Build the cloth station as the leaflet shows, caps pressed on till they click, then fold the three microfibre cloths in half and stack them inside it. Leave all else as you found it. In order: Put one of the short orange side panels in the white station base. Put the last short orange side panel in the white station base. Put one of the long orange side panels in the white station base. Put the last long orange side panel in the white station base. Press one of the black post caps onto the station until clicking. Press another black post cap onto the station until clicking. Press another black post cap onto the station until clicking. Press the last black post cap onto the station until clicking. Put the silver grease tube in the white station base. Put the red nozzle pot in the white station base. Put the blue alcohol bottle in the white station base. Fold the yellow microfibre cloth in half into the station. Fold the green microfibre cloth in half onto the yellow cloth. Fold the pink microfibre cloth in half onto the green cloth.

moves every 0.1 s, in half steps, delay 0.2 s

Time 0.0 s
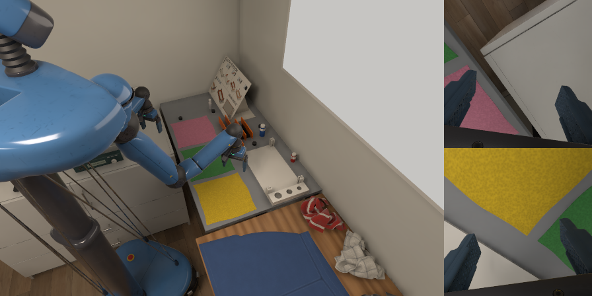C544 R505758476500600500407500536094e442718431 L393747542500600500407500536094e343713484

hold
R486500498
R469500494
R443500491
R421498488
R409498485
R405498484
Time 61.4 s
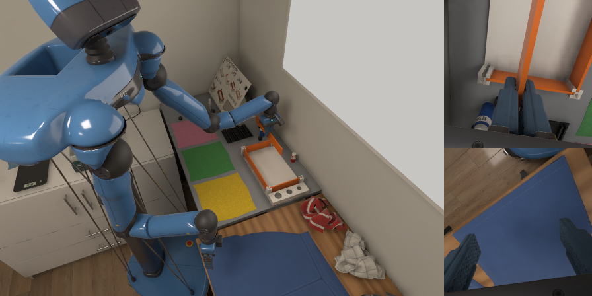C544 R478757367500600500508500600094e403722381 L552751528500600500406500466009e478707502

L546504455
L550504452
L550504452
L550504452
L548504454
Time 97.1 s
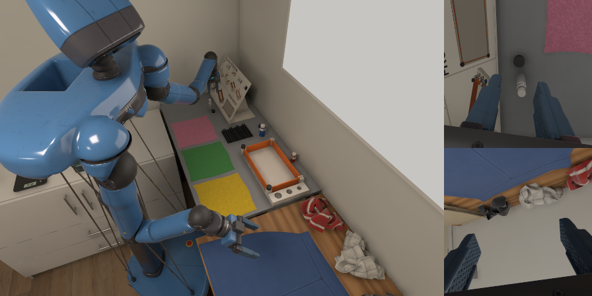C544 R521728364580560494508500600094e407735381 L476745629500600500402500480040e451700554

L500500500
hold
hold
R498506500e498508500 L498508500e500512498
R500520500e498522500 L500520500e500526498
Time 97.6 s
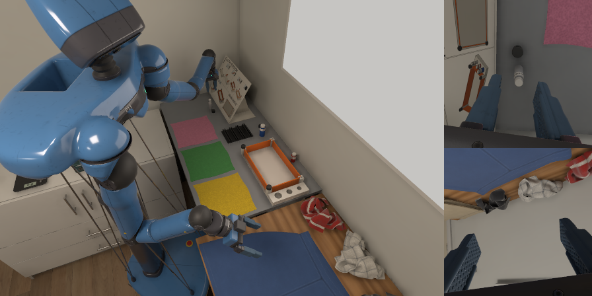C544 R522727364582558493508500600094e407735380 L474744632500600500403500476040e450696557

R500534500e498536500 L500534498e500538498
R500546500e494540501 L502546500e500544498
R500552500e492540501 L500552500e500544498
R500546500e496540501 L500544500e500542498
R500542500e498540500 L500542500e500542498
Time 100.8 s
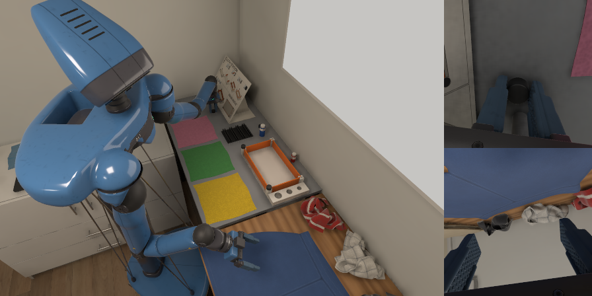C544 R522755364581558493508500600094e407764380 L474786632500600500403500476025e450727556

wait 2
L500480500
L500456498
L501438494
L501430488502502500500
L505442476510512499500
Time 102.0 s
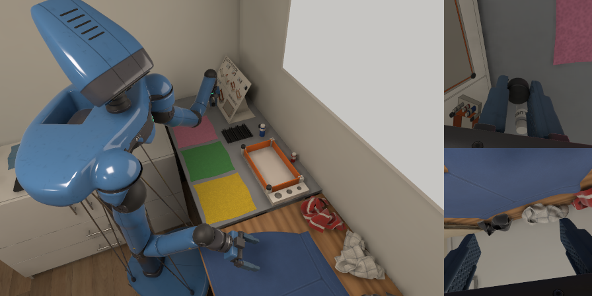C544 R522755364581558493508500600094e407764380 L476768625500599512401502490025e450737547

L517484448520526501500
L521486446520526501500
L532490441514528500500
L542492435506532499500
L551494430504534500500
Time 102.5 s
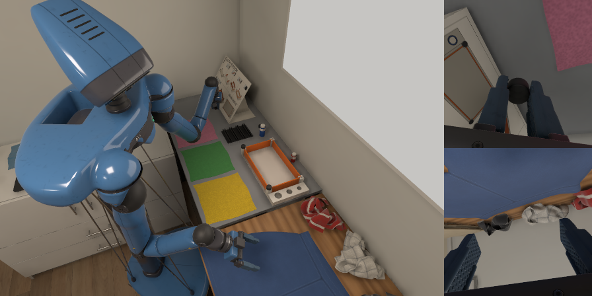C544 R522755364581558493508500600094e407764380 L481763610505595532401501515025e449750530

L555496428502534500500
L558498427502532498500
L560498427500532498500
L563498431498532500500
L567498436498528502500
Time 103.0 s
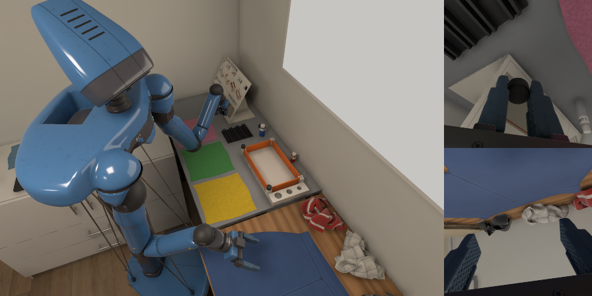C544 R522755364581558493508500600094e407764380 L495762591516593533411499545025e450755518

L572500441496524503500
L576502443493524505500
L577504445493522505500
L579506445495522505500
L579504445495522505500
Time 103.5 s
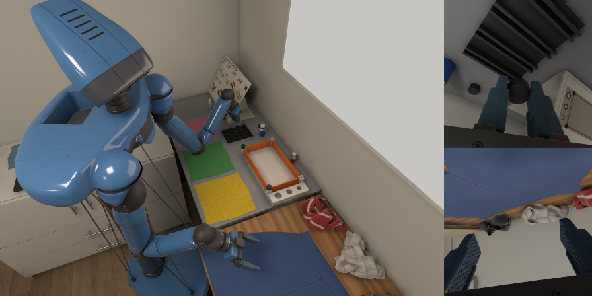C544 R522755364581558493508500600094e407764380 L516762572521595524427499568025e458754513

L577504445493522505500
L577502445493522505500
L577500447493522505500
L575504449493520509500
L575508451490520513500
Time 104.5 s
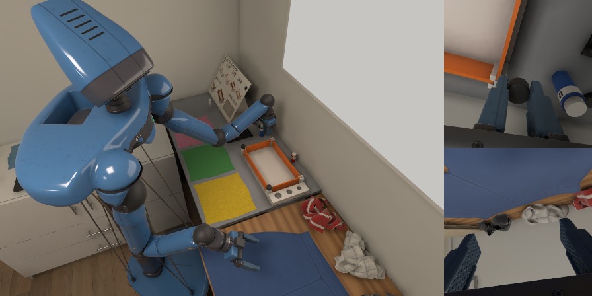C544 R522755364581558493508500600094e407764380 L559766544504600503458499591025e489735512

hold
hold
hold
L500502500
L500506500
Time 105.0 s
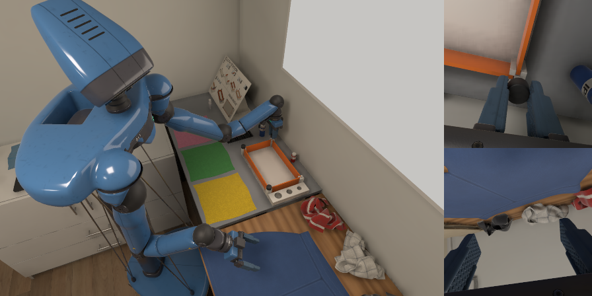C544 R522755364581558493508500600094e407764380 L562767543500600500461500592025e492732513

L498506500
L498506500
L498508500
L498508500
L500508500
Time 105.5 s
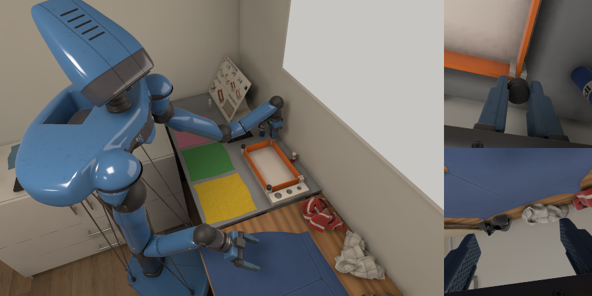C544 R522755364581558493508500600094e407764380 L562768543500600501461500592025e491733513

L500508500
L500508500
L500508500
L500508500
L498508500
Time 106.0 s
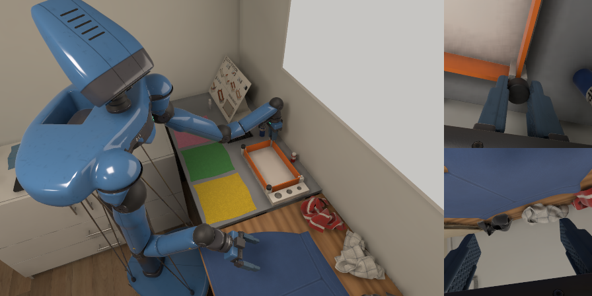C544 R522755364581558493508500600094e407764380 L562771543500600500461500592025e491733512

L498512500
L498514500
L498518500
L498520500
hold
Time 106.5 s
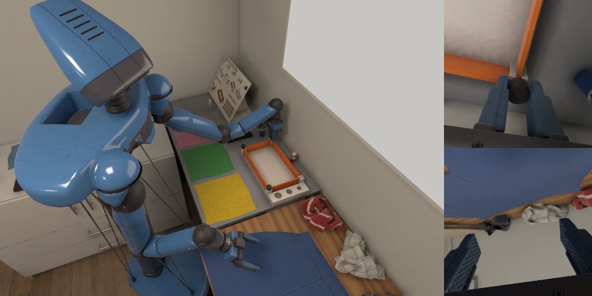C544 R522755364582557493508500600094e407764380 L562772543501600501461500592025e491733512

hold
R504500502500500500500
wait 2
R502500502 L498514500
L498510500
L498504500
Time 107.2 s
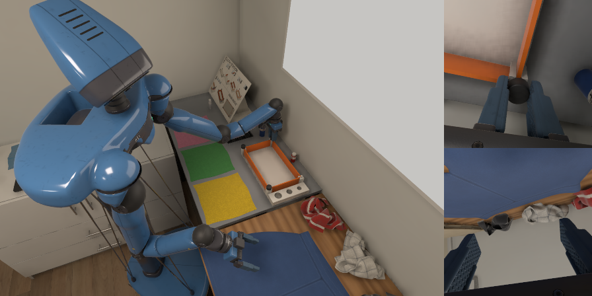C544 R522755364582557493508500600094e407764380 L562772543501600501461500592025e491733512

L498498500
hold
hold
hold
hold
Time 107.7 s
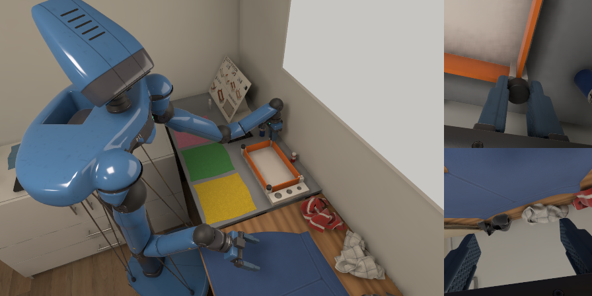C544 R522755364582557493508500600094e407764380 L562772543501600501461500592025e491734512

L498494500
L498492500
L500490500
hold
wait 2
L500498500498500500500
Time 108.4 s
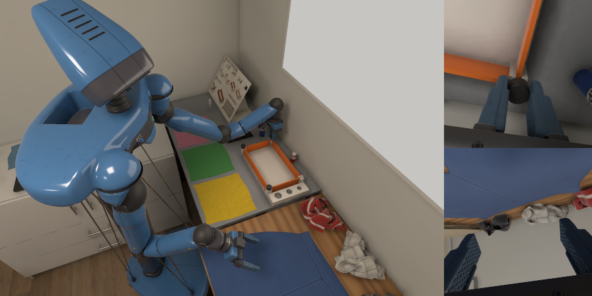C544 R522755364582557493508500600094e407764380 L562771543500600501461499592025e491733512

L498502500
hold
hold
L498496500500500500515
hold
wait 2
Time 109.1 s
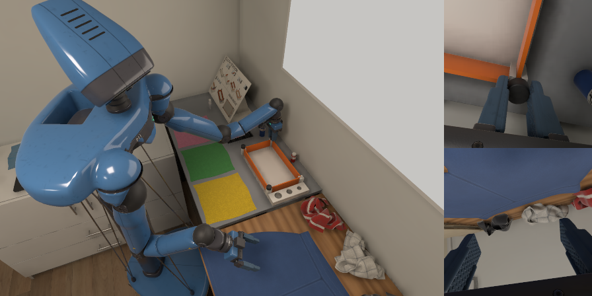C544 R522755364582557493508500600094e407764380 L562772543500600500461500592025e491733512

hold
hold
L500502498
hold
hold
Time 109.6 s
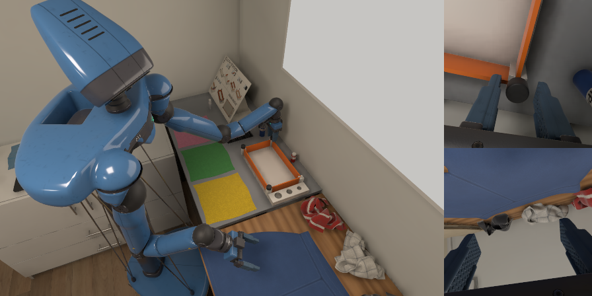C544 R522755364582557493508500600094e407764380 L562771543500600500461500592040e491733512

hold
L502482502503500494500
L503466506503500490500
L501462524503500490500
L496464544
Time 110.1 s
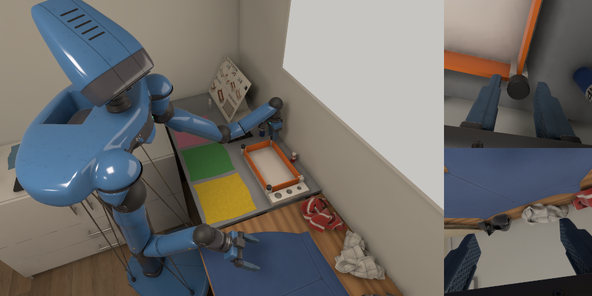C544 R522755364582557493508500600094e407764380 L563769543503600502461500592040e490734512

L492472562500500500500
L487482571500502504500
L483490574500502504500
L479496574498500504500
L477500572
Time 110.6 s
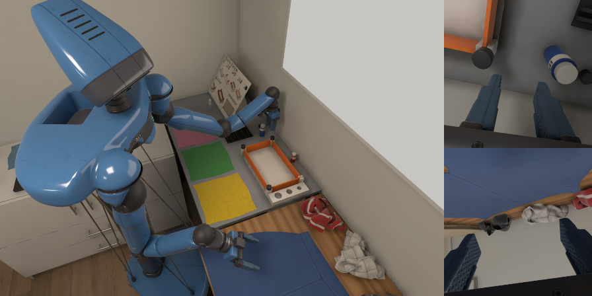C544 R522755364582557493508500600094e407764380 L561761558505600502462500592040e491729519

L475500571500502502500
L475502571500502504500
L477502572
L478510564500500502500
L481522552500500502500
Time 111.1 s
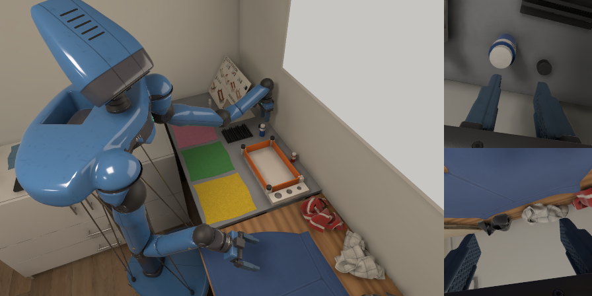C544 R522755364582557493508500600094e407764380 L554762578501600500462500593040e490722530

L490544531
L497560512
L500558502
L500542500
L500520498
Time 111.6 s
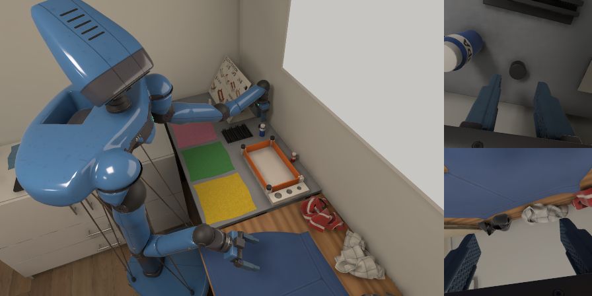C544 R522755364582557493508500600094e407764380 L551773588500600500463500593040e489717537

hold
hold
L500500500
L500500500
L500502500
L500516500
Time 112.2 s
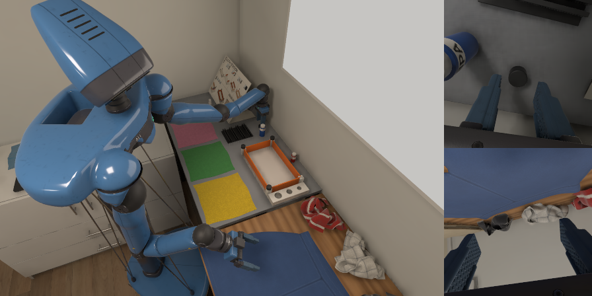C544 R522755364582557493508500600094e407764380 L551777587500600500463500593040e489718536

L500532500
L500540500
L500538500
L500522500
hold
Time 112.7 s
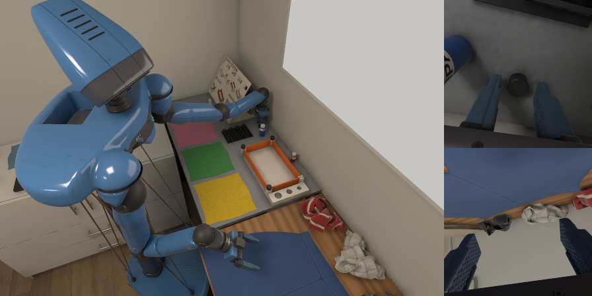C544 R522755364582557493508500600094e407764380 L551785587500600500463500593040e489717537

hold
L500498500500500502460
L500500500
hold
hold
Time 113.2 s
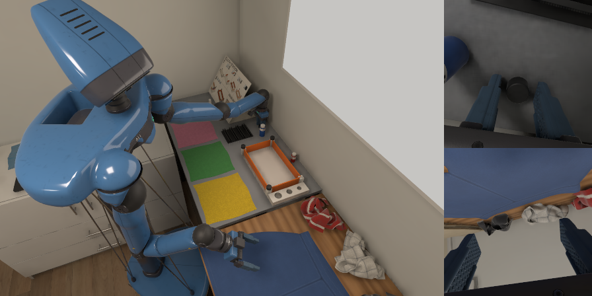C544 R522755364582557493508500600094e407764380 L551786587499600500463500593040e490715537

hold
hold
hold
hold
L500478500
L500452500
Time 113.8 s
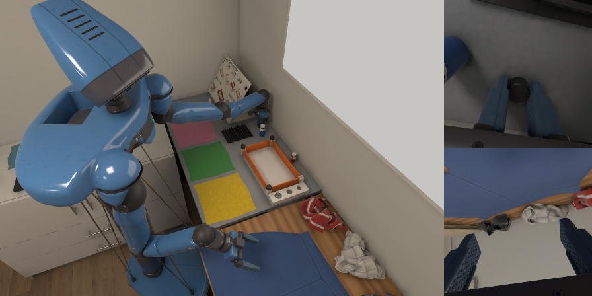C544 R522755364582557493508500600094e407764380 L551786587500600500463500593025e490715537

L498428500
L499414496
L501414488500502500500
L507428475
L517458448500500498500
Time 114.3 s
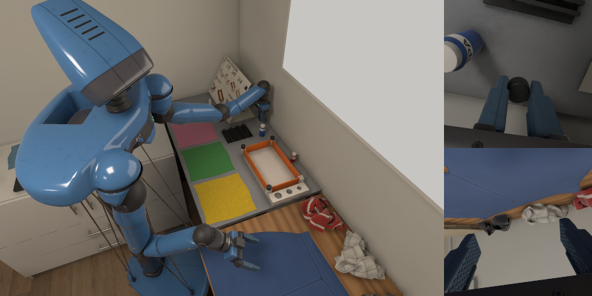C544 R522755364582557493508500600094e407764380 L551767587500600500463500593025e489718536

L526484421500502496500
L528498409
L528498407500502498500
L528500405500502496500
L528500407500502496500
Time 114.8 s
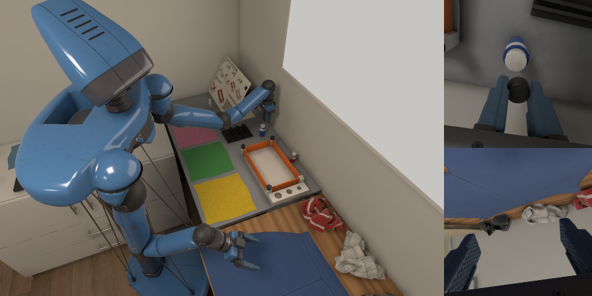C544 R522755364582557493508500600094e407764380 L557761569502600501464500593025e491724528

L528500407500502496500
L528500407500502496500
L530500407500502498500
L530502407500502500500
L530502407498504502500
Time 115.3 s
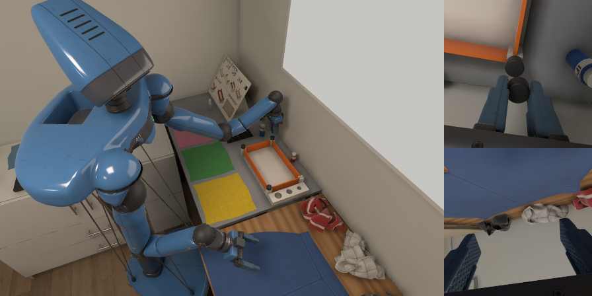C544 R522755364582557493508500600094e407764380 L565761543506600503466500594025e492731514

L530502407498504502500
L530502407500504502500
L530502409500504502500
L530502409498502502500
L530502407498502502500
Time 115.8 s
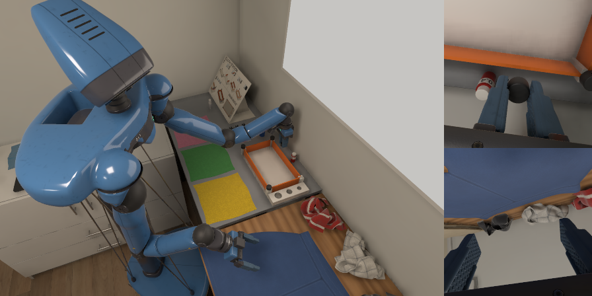C544 R522755364582557493508500600094e407764380 L573762517504600502469499595025e497731501

L532500407498504502500
L530502407500504502500
L530502407500504502500
L530502407
L530500407498502502500
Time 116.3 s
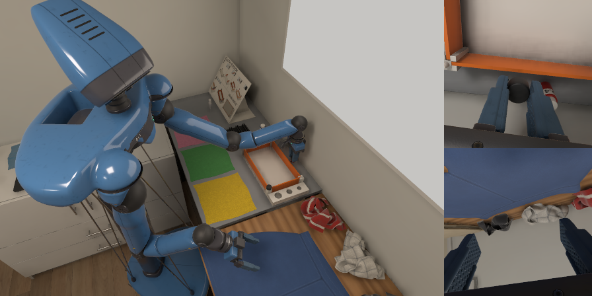C544 R522755364582557493508500600094e407764380 L582763491502600501472499596025e503725489

L529504413498504502500
L519516442
L507526475
L503518494
L500506500
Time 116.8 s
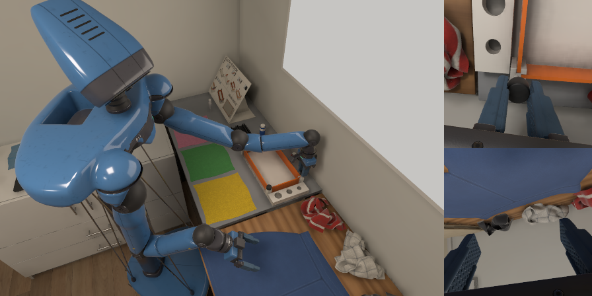C544 R522755364582557493508500600094e407764380 L589766470500600501475499597025e509713478

hold
hold
L500500502500500502500
L500502502
L500504502
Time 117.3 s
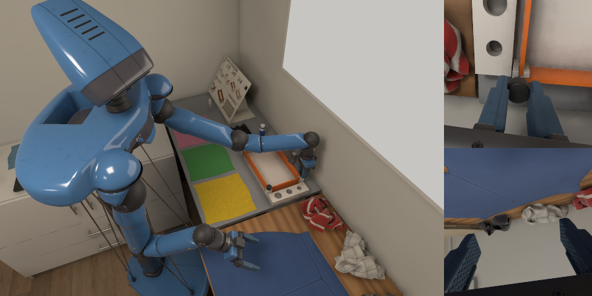C544 R522755364582557493508500600094e407764380 L589767470500600500475500597025e509713478

L500506502
L500508500
L500508500
L500508500
L500508500
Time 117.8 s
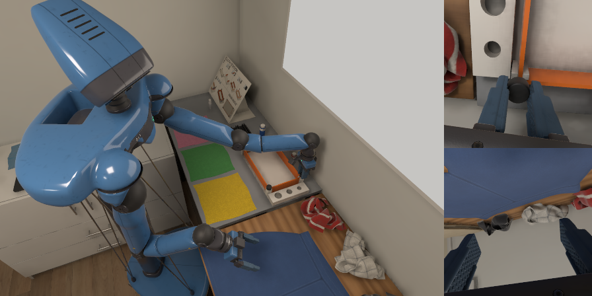C544 R522755364582557493508500600094e407764380 L589769470500600500475500597025e510713478

L500508500
L500508500
L500508500
L498510500
L498514500
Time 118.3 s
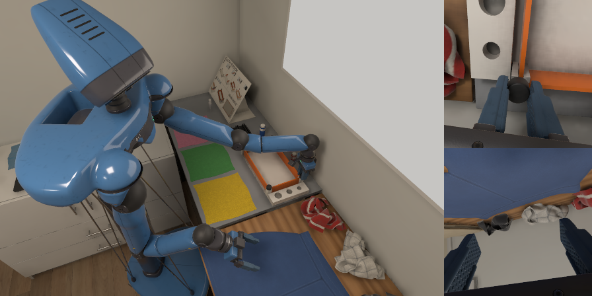C544 R522755364582557493508500600094e407764380 L589771470500600500475500597025e510712478

L498518500500500502500
L500520500
L500524500
hold
hold
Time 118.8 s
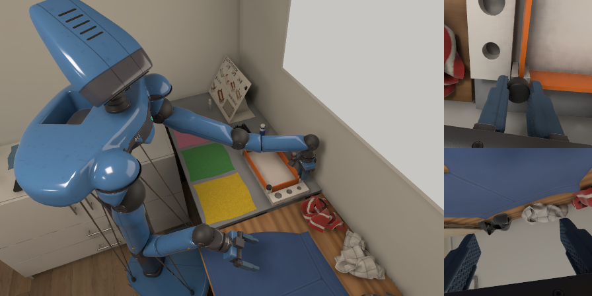C544 R521755364582557493508500600094e407764380 L589772470500600500475500597025e510711478

hold
L498518500
L498512500
L498504500
L498498500
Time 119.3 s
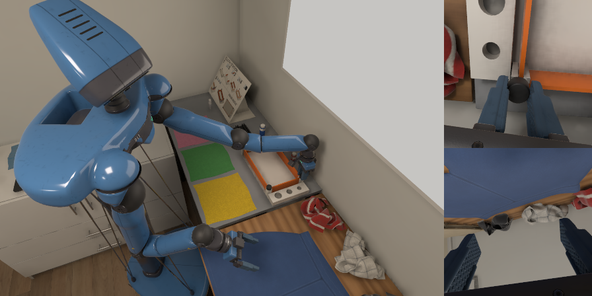C544 R521755364582557493508500600094e407764380 L589772470500600500475500597025e510711478

hold
hold
hold
hold
L500494500
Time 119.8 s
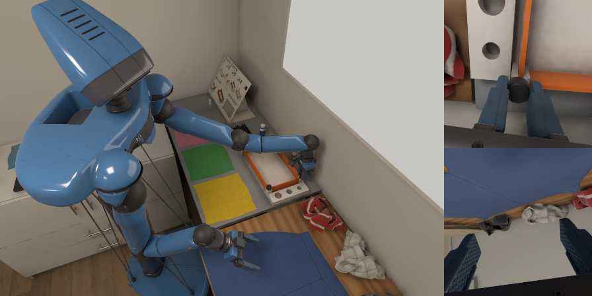C544 R522755364582557493508500600094e407764380 L589772470500600500475500597025e510713478

L500492500
L500490500
hold
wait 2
L498498500
L498500500
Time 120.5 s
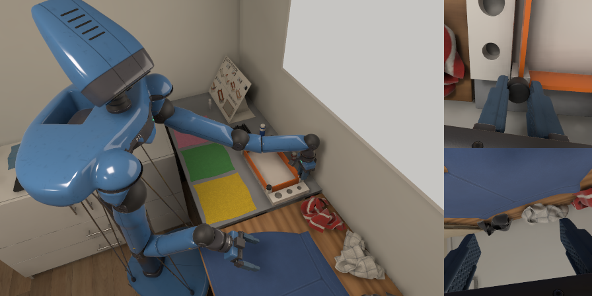C544 R522755364582557493508500600094e407764380 L589771470499600500474500597025e510712478

L498500498
hold
hold
L498498498500500500513
hold
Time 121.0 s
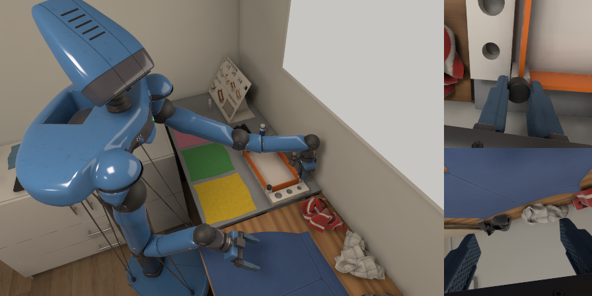C544 R522755364582557493508500600094e407764380 L589772470499600500475499597025e510712478

hold
L498498500498500500500
hold
hold
hold
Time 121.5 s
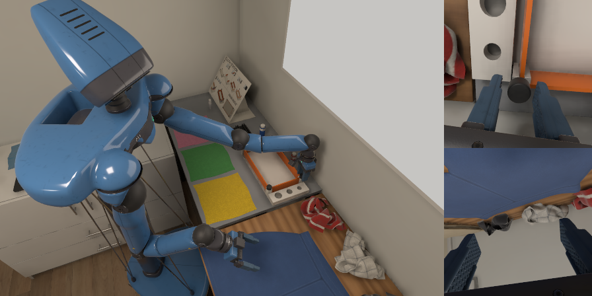C544 R522755364582557493508500600094e407764380 L589771470499600500475500597038e510712478

hold
L498498500
R500490500e500490500 L498490500e500492500
R500474500e500474500 L500474500e500474500
R500458500e500462500 L500458500e500462500
R498448500e504458499 L500448500e500458500
